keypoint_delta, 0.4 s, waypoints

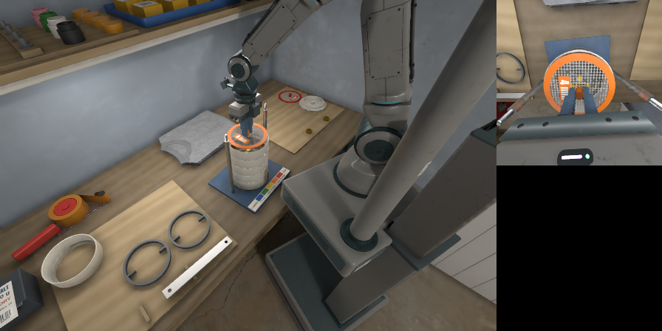R -18 488 625, 1 100 0, 61 0 79, 15. Base. Camera 736, -2 73 69, 100 3 0

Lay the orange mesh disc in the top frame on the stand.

R500509500509499511492499489
